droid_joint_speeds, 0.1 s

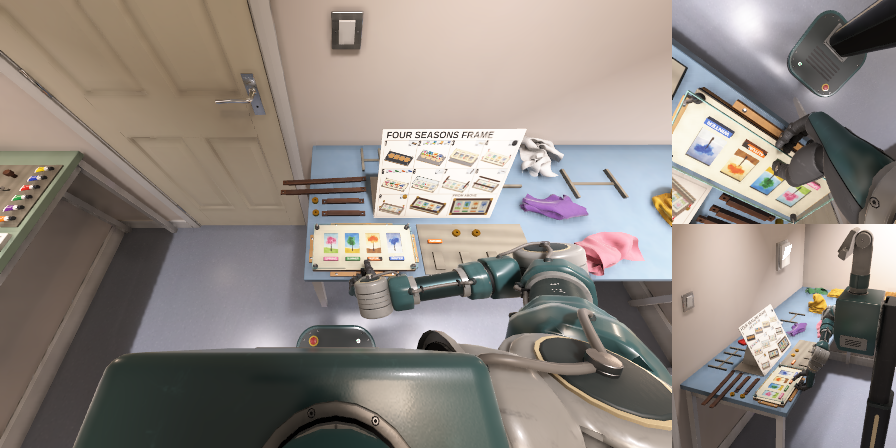R joints 42 44 -107 128 6 -82 -79, 319 -94 825, 87 1 -49, -49 0 -87, 18, tips 15 30 124, 23 63 126, 6 63 125, -10 40 66, -22 39 59. Torso joints 791. Base. Head 0 62. Camera 116 -4 1494, 47 0 -88, 0 -100 0

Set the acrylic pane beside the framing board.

[-0.13, -0.02, -0.09, -0.01, -0.47, -0.09, 0.14, 0.84, 0.000, 0.000, 0.000, 0.000, 0.000, 0.000, 0.000, 0.000, 0.000, 0.000, 0.000, 0.000, 0.000, 0.000, 0.000, 0.000, 0.000, 0.000, 0.00, 0.00, 0.00]
